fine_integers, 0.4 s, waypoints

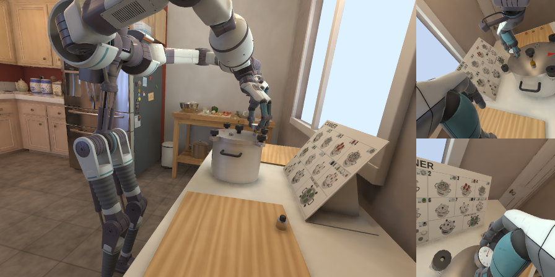R 686 -63 1092, -1 -1 -100, 56 -83 0, 42, tips 20 26 153, 35 87 155, 9 89 155. L 691 254 1151, -1 0 -100, -62 78 0, 37, tips 21 -19 154, 21 -97 155, 9 -55 93. Base. Camera 646 -895 1213, -18 96 -24, 98 20 8
68634,-6337,109175,29963,9208,-161,4230,2033,2569,15330,3472,8748,15476,944,8928,15461,69120,25362,115073,10334,-29600,39,3654,2120,-1870,15356,2130,-9672,15485,871,-5456,9265,0,0,0

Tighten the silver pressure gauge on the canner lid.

68551,-6461,108975,24271,20015,-196,4697,2071,2270,15331,3360,9130,15445,942,9145,15456,69064,25315,114976,10338,-29599,-20,3698,2118,-1882,15357,2127,-9642,15486,871,-5432,9251,-44,4,2
